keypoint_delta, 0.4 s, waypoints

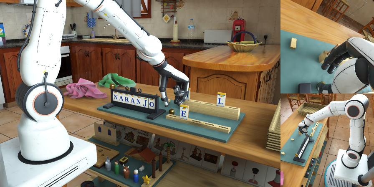R 145 359 1060, 1 100 0, 89 -1 46, 37, tips 21 37 176, 33 95 178, 9 95 178, -14 57 94, -30 56 84. Camera 425, 0 29 96, 100 1 0

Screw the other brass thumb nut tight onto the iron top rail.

R499503488502499488494499515t500500500i500500500m500500500r500500500l500500500
